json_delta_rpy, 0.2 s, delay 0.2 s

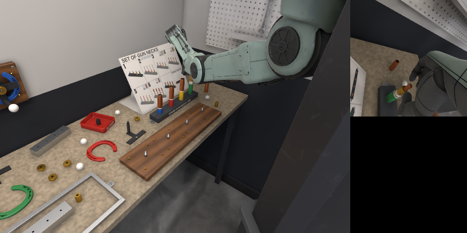R 804 45 147, 0 0 -100, 20 -98 0, 18, tips 22 30 128, 23 82 130, 8 52 86, -14 50 74. Base. Camera -289 299 644, 81 -13 -57, -12 -99 5

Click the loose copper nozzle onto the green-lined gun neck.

{"arm": {"position": {"x": -0.1, "y": -3.1, "z": 22.8}, "rotation": {"roll": 0.0, "pitch": 0.0, "yaw": 4.8}, "grip": 0.17}}
